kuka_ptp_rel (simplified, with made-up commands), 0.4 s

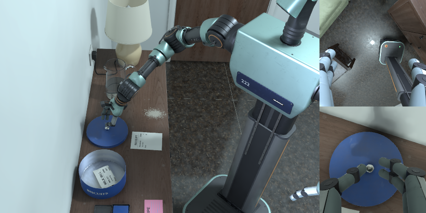R joints -23 53 94 26 -55 131, 389 -573 882, 31 -33 -89, -46 -87 16, 21, tips 0 -20 144, 12 19 146, -12 18 146. L joints -7 141 118 -45 61 -70, 411 361 1285, 0 0 -100, 0 -100 0, 126, tips 0 75 145, 12 -74 147, -12 -74 147. Torso joints 859. Camera 1075 334 2149, -53 -45 -72, -69 72 6

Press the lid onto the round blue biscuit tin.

R: PTP_REL {A1 2.16, A2 -3.67, A3 -3.31, A4 -1.78, A5 0.96, A6 -3.10}
R: GRIP(26.1)
